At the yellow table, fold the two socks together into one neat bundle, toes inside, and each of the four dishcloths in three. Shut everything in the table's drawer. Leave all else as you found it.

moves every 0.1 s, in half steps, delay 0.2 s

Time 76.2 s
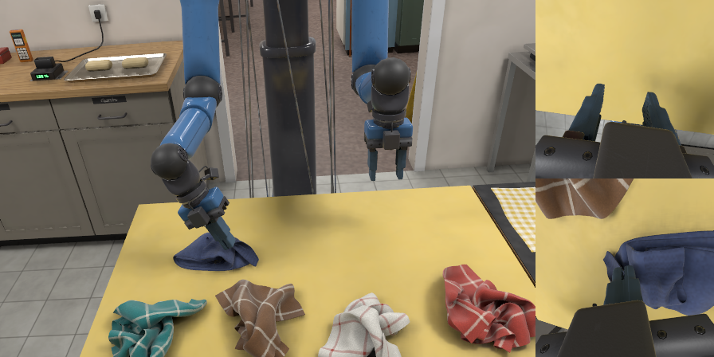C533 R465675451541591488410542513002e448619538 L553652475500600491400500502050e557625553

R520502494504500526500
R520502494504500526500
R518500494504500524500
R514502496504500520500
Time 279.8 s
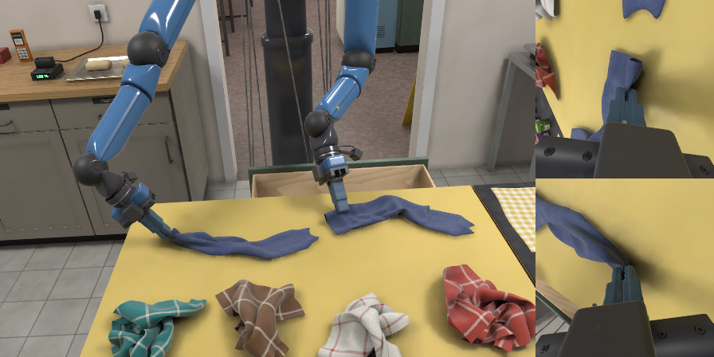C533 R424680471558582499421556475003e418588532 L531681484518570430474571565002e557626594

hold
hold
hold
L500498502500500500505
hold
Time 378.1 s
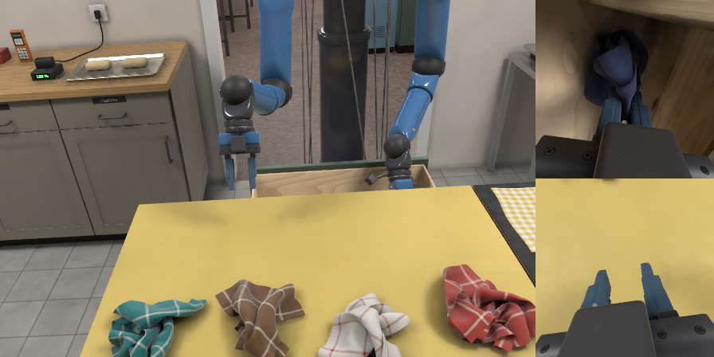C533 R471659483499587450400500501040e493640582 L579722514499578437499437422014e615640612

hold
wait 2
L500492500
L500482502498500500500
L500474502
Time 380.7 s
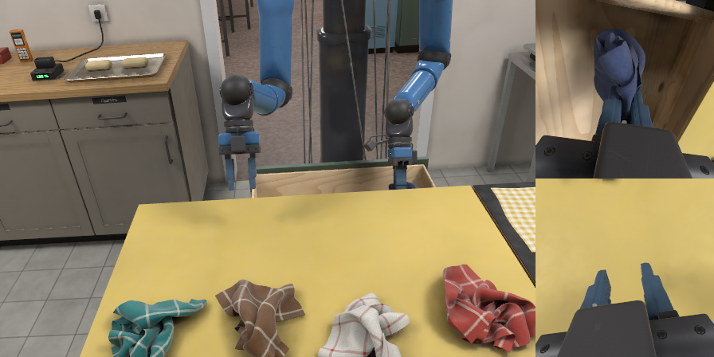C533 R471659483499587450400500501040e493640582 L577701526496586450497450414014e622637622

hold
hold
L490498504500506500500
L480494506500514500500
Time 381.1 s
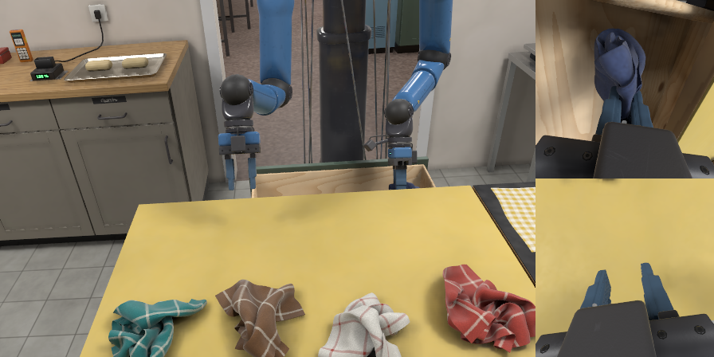C533 R471659483499587450400500501040e493640582 L577701526496586450497450414014e622637622

L470492508498522500500
L460492510498526500500
L456492512498528500500
L454492510498530500500
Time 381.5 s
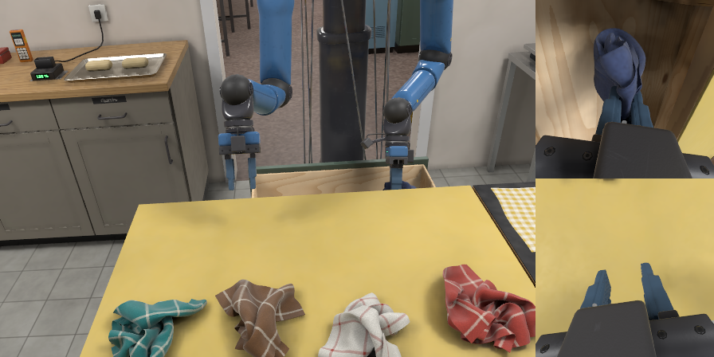C533 R471659483499587450400500501040e493640582 L572700528490586450486449415014e624637621

L454492508498530500500
L454494506498528500500
L452496506498528500497
L452496504498528500500
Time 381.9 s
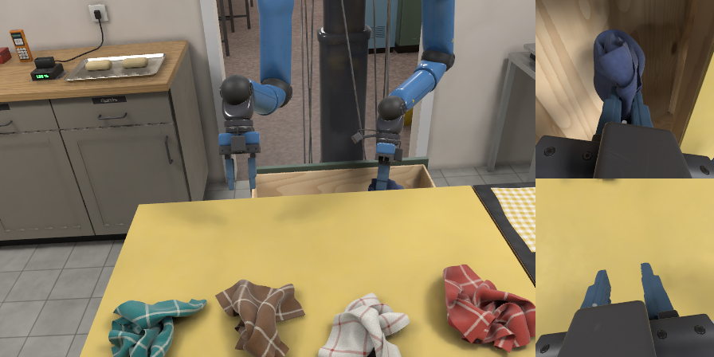C533 R471659483499587450400500501040e493640582 L562698530479585452467448421014e624637619

L452496502498528500500
L450498500498530502500
L448500500498530502500
L450500500498528502500
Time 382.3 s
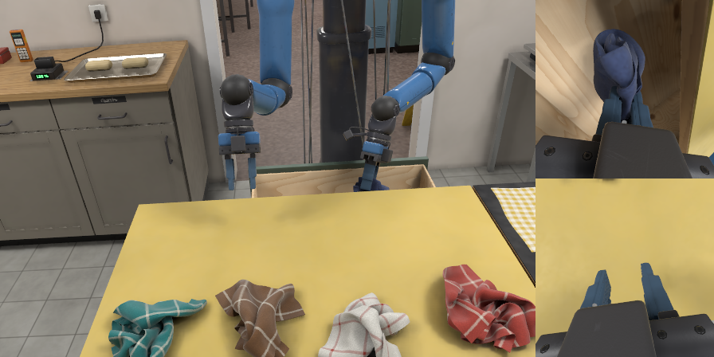C533 R471659483499587450400500501040e493640582 L551698531470584456451446431013e622638614

L450498500498528504500
L448498500498530504500
L446500500496530504500
L446500500496528506500
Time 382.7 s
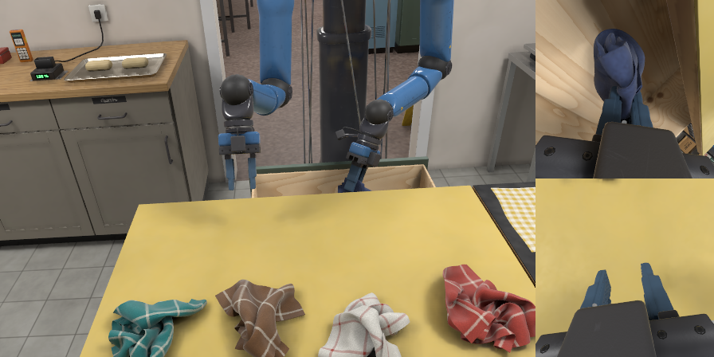C533 R471659483499587450400500501040e493640582 L541698531460583461440445442013e619640611

L444500502498528506500
L442498500498528504500
L440498500498528504500
L438500500498530506500
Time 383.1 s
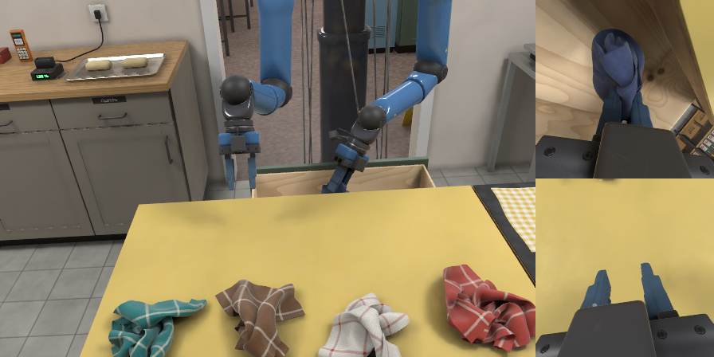C533 R471659483499587450400500501040e493640582 L527698531448580471430441460013e613641603

L428502500498532506500
L420504498498534508500
L414508496498534508500
L416508494500532508500
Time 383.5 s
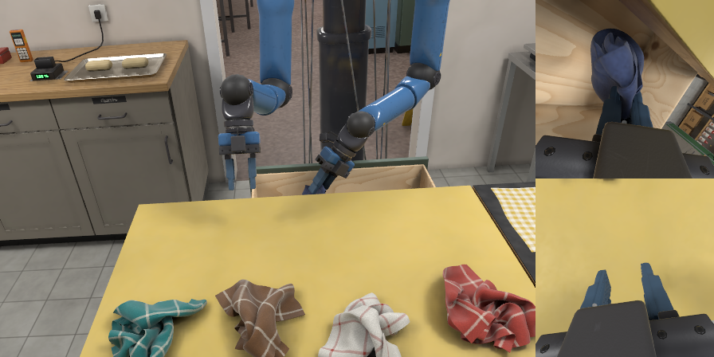C533 R471659483499587450400500501040e493640582 L514698531441578481426438476013e606642597

L448504496500520504500
L484500500
hold
hold
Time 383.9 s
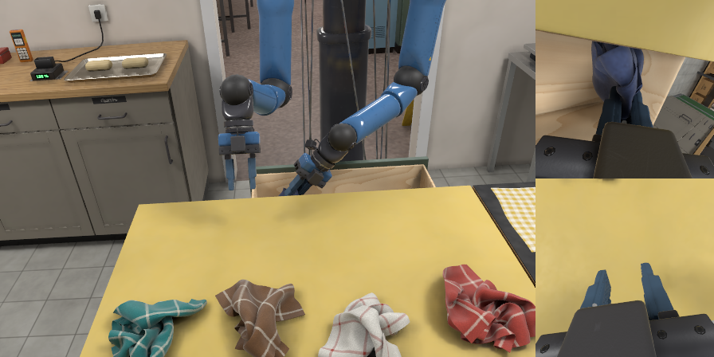C533 R471659483499587450400500501040e493640582 L498700530434575494425434493013e594640586

hold
hold
L500502498
hold
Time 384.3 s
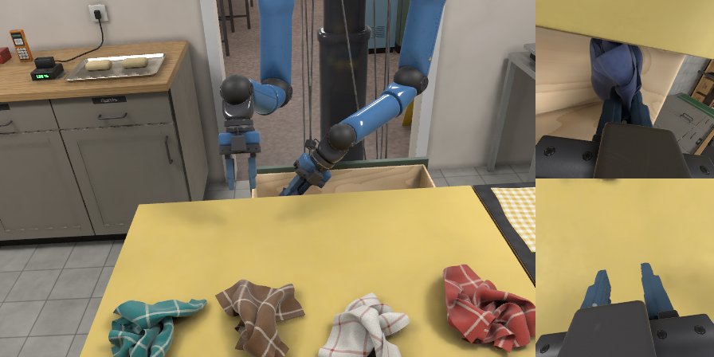C533 R471659483499587450400500501040e493640582 L498700530434575494425434493013e595640587

hold
hold
hold
L496500500498504502500
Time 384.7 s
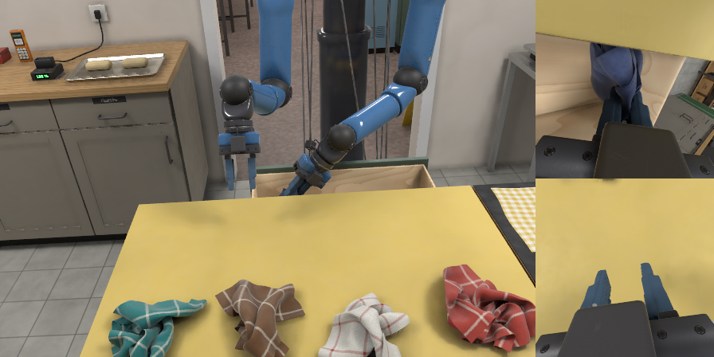C533 R471659483499587450400500501040e493640582 L498700530434575494425434492013e595640586

L470506498498512504500
L448514494500518506500
L452518494500514506500
L470522498500506506500
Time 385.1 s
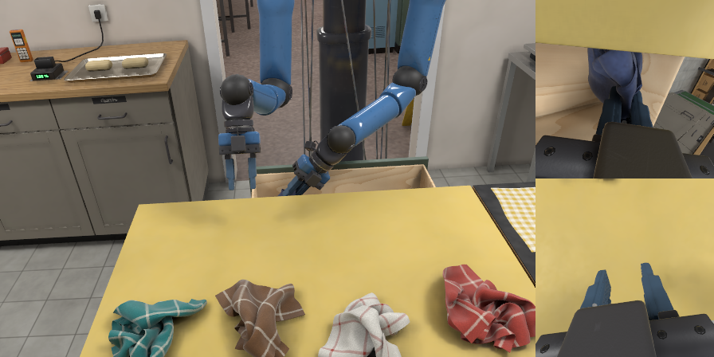C533 R471659483499587450400500501040e493640582 L495701530433574496426433496013e592640585

L482526500500502506500
L492528500500500506500
L500524500498500506500
L510520500
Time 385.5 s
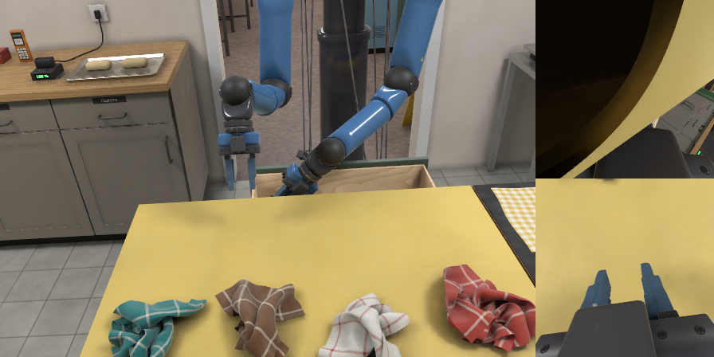C533 R471659483499587450400500501040e493640582 L487707529429570501430429500013e584637578

L522516500500500502500
L530514500500500504500
L534512502
L534512502500500502500
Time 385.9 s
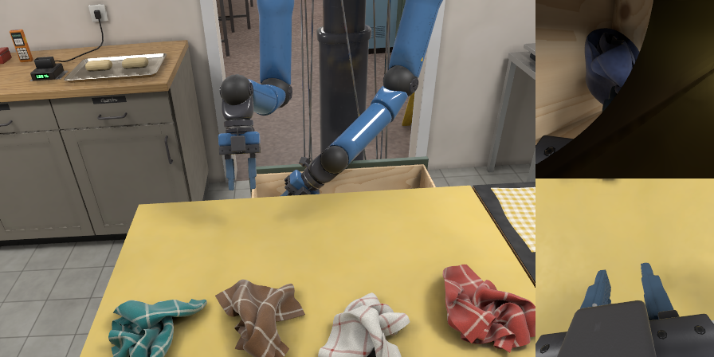C533 R471659483499587450400500501040e493640582 L490711529427568500432427500013e587638579

L532516500500500504500
L526516500
L524520500500500504500
L524520500
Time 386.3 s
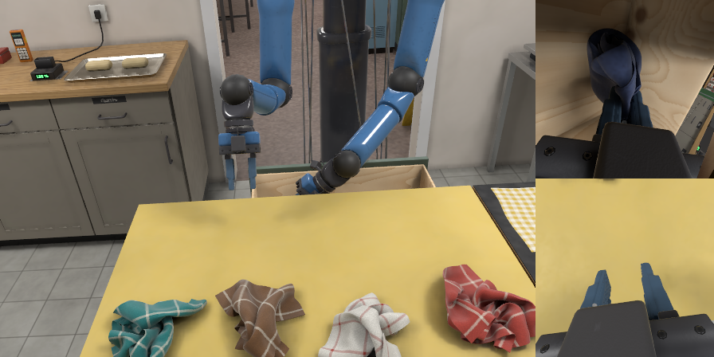C533 R471659483499587450400500501040e493640582 L497714529425567500433425501013e590638580

L524522500500500504500
L522522500500500506500
L522522500
L522522500500500504500
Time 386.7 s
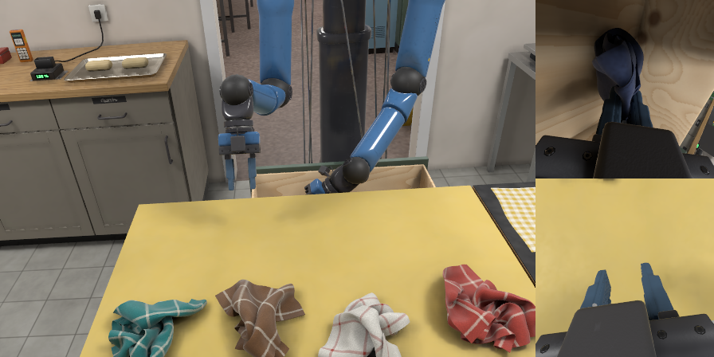C533 R471659483499587450400500501040e493640582 L502719529424565500435424500013e591639580

L520522500
L520522500498500502500
L520524500498500504500
L520524500
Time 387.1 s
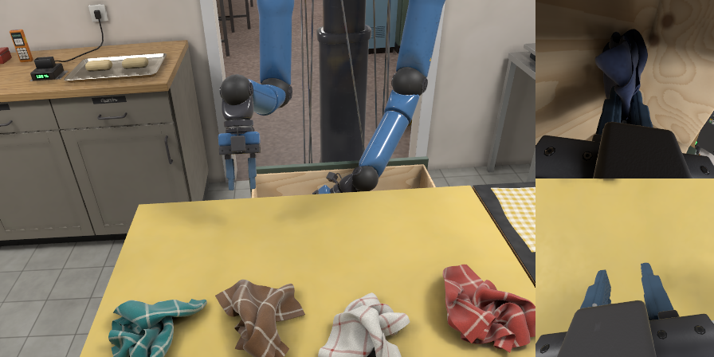C533 R471659483499587450400500501040e493640582 L507724529422562500438422500013e592638578

L514518500500500502500
L508512502
L504508500
L502502500
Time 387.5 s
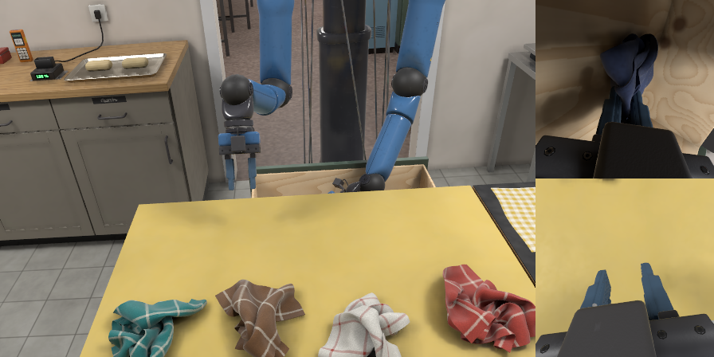C533 R471659483499587450400500501040e493640582 L511729529420560500440420501013e591638576

hold
hold
hold
L500504500500502500493
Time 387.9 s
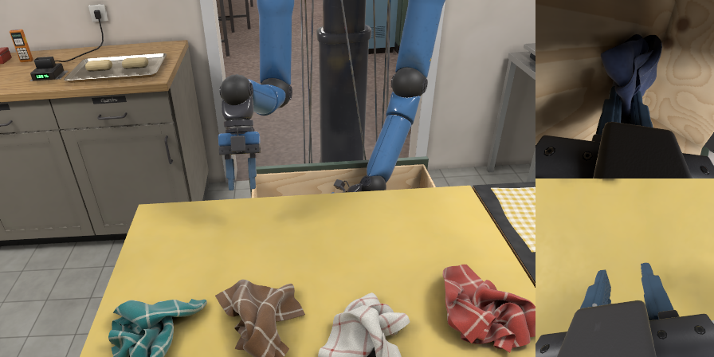C533 R471659483499587450400500501040e493640582 L511730529420560500440420501013e590637575

L502508502500502500496
L502508502
L504508502500500500504
L500504502
